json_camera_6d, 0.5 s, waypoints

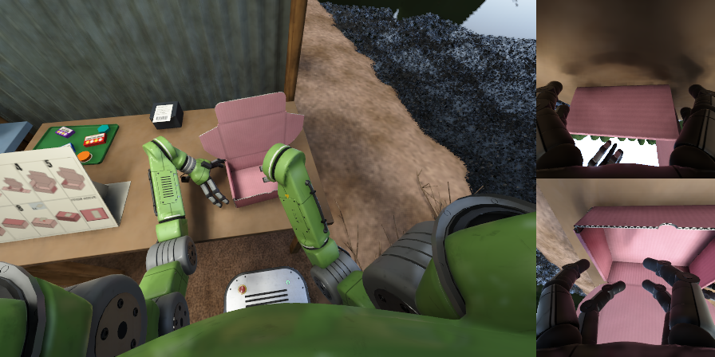R 38 -29 659, 1 0 100, -96 28 1, 74, tips 19 -58 147, 18 32 147, -18 33 147, -18 -8 145. L -167 18 742, 62 39 69, -10 -83 55, 126, tips 18 91 136, 18 -90 136, -18 -90 136, -18 91 136. Base. Camera 674, 0 -52 -85
{"right": {"position": [0.038, -0.029, 0.659], "rotation": [0.280, 0.960, -0.007, -0.960, 0.280, 0.012], "gripper": 0.074, "thumb": [0.019, -0.058, 0.147], "index": [0.018, 0.032, 0.147], "middle": [-0.018, 0.033, 0.147], "ring": [-0.018, -0.008, 0.145]}, "left": {"position": [-0.167, 0.018, 0.742], "rotation": [-0.781, 0.409, 0.472, -0.099, -0.827, 0.553], "gripper": 0.126, "thumb": [0.018, 0.091, 0.136], "index": [0.018, -0.090, 0.136], "middle": [-0.018, -0.090, 0.136], "ring": [-0.018, 0.091, 0.136]}, "base": [0.000, 0.000, 0.000]}

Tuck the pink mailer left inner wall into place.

{"right": {"position": [-0.049, 0.038, 0.622], "rotation": [0.253, 0.965, 0.072, -0.955, 0.261, -0.144], "gripper": 0.059, "thumb": [0.019, -0.049, 0.147], "index": [0.018, 0.023, 0.146], "middle": [-0.018, 0.023, 0.147], "ring": [-0.018, -0.004, 0.147]}, "left": {"position": [-0.167, 0.018, 0.742], "rotation": [-0.781, 0.411, 0.471, -0.102, -0.827, 0.552], "gripper": 0.126, "thumb": [0.018, 0.091, 0.136], "index": [0.018, -0.091, 0.136], "middle": [-0.018, -0.090, 0.136], "ring": [-0.018, 0.091, 0.135]}, "base": [0.000, 0.000, 0.000]}
